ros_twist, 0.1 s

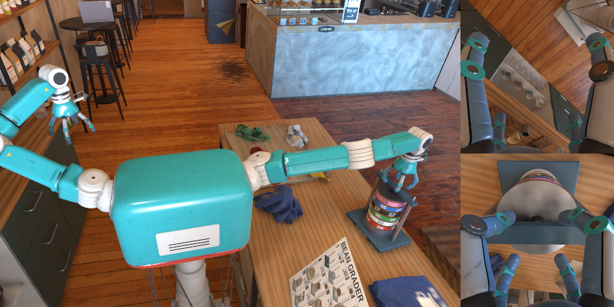R 5 -842 274, 1 0 -100, -78 62 0, 68, tips 0 -41 123, 40 0 123, 0 41 123, -41 0 123. L 333 374 462, 0 0 -100, 0 -100 0, 126, tips 0 73 123, 73 0 123, 0 -73 123, -73 0 123. Base. Camera -738 20 1073, 79 -19 -59, -22 -98 2

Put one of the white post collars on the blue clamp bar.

right_twist: {linear: {x: 0.002, y: -0.001, z: 0.087}, angular: {x: 0.00, y: 0.00, z: 0.00}}
right_gripper: {position: 0.068}
right_thumb: {thumb_x: 0.000, thumb_y: 0.000, thumb_z: 0.000}
right_index: {index_x: 0.000, index_y: 0.000, index_z: 0.000}
right_middle: {middle_x: 0.000, middle_y: 0.000, middle_z: 0.000}
right_ring: {ring_x: 0.000, ring_y: 0.000, ring_z: 0.000}
left_twist: {linear: {x: 0.000, y: 0.000, z: 0.000}, angular: {x: 0.00, y: 0.00, z: 0.00}}
left_gripper: {position: 0.126}
left_thumb: {thumb_x: 0.000, thumb_y: 0.000, thumb_z: 0.000}
left_index: {index_x: 0.000, index_y: 0.000, index_z: 0.000}
left_middle: {middle_x: 0.000, middle_y: 0.000, middle_z: 0.000}
left_ring: {ring_x: 0.000, ring_y: 0.000, ring_z: 0.000}
cmd_vel: {linear: {x: 0.000, y: 0.000}, angular: {z: 0.00}}
